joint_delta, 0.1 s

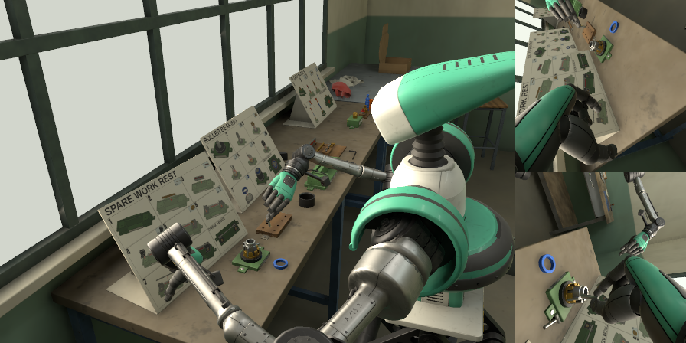R joints 26 47 -19 116 96 -67 -85, 451 -109 120, 48 37 -79, -35 91 22, 0, tips 15 37 124, 16 55 126, 7 44 68, -10 41 61, -22 40 55. L joints 52 74 -41 107 103 -66 -73, 496 283 147, 42 7 -91, -2 100 6, 39, tips 15 -10 125, 15 -83 126, 6 -44 74, -10 -40 66, -22 -39 59. Torso joints 274. Base. Camera -14 896 782, 40 -81 -42, -90 -43 -3

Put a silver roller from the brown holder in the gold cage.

R550448466436550419301500t500504499i501496499m500500501r500500500l500500500 L500500500500500500500499t500500500i500499500m500500500r500500499l501500499 B500500500
